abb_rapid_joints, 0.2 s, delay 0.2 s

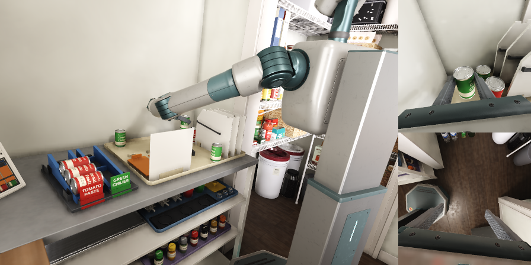R joints 21 110 -54 139 -102 56 -139, 278 -498 142, 0 0 -100, 0 -100 0, 128. L joints 54 39 -55 53 -51 63 93, 776 255 116, 30 -86 -42, -94 -33 0, 53. Torso joints 764. Base. Camera -527 752 467, 87 -40 -29, -39 -92 10
T_ROB_R: MoveAbsJ [21.0,109.6,-53.8,139.3,-102.1,55.7,-139.4], vmax, fine, tool0;
T_ROB_R: g_MoveTo 128.0;
T_ROB_L: MoveAbsJ [54.1,39.2,-55.0,52.7,-51.0,62.6,93.1], vmax, fine, tool0;
T_ROB_L: g_MoveTo 53.2;
Set_torso [764.4];
Set_base [0.0,0.0,0.0];

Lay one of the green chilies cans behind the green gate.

T_ROB_L: MoveAbsJ [57.3,55.2,-60.1,74.6,-57.2,60.8,109.1], vmax, fine, tool0;
T_ROB_L: g_MoveTo 43.0;
Set_base [0.0,-0.1,0.0];
